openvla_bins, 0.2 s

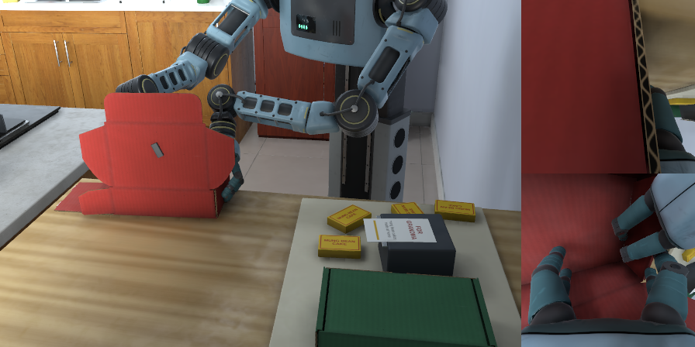R -158 24 1236, 43 85 30, 89 -36 -26, 112, tips 18 -65 131, 19 67 131, -19 65 131, -19 -65 131. L -92 46 1249, -3 96 -29, 100 1 -9, 13, tips 18 15 130, 19 -15 130, -19 -15 130, -19 16 130. Base. Camera 616, -3 -90 -44

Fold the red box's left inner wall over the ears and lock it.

128 127 129 126 130 128 229 128 128 128 128 128 128 128 128 128 128 128 128 128 126 129 128 130 129 27 128 130 129 128 130 129 128 130 129 128 127 129 128 128 128
